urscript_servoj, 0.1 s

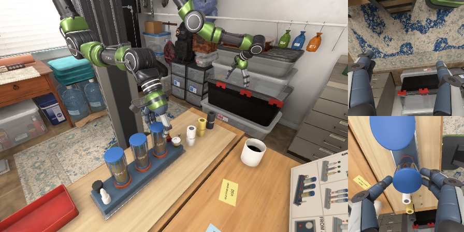R joints -18 17 79 -9 -57 -165, 623 -60 1014, 0 0 -100, -100 -10 0, 57, tips 0 -37 144, 12 38 146, -12 38 146. L joints 41 33 46 -26 -110 -43, 442 593 970, 0 0 -100, -100 0 0, 126, tips 0 75 145, 12 -74 147, -12 -74 147. Torso joints 838. Base. Camera 1014 -248 1383, -68 44 -59, 55 84 -1
servoj([-0.3130, 0.3039, 1.3737, -0.1644, -0.9932, -2.8831]) # right
rq_move(139) # right
set_thumb([0.000, -0.037, 0.144]) # right
set_index([0.012, 0.038, 0.146]) # right
set_middle([-0.012, 0.038, 0.146]) # right
servoj([0.7124, 0.5844, 0.8053, -0.4623, -1.9184, -0.7528]) # left
rq_move(0) # left
set_thumb([0.000, 0.075, 0.145]) # left
set_index([0.012, -0.074, 0.147]) # left
set_middle([-0.012, -0.074, 0.147]) # left
set_torso([0.838])
set_base([0.000, 0.000, 0.0000])

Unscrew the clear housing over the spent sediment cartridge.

servoj([-0.3377, 0.3158, 1.3552, -0.3122, -1.0373, -2.6450]) # right
rq_move(135) # right
set_thumb([0.000, -0.038, 0.145]) # right
servoj([0.7129, 0.5850, 0.8037, -0.4622, -1.9175, -0.7529]) # left
set_base([0.000, 0.000, -0.0002])
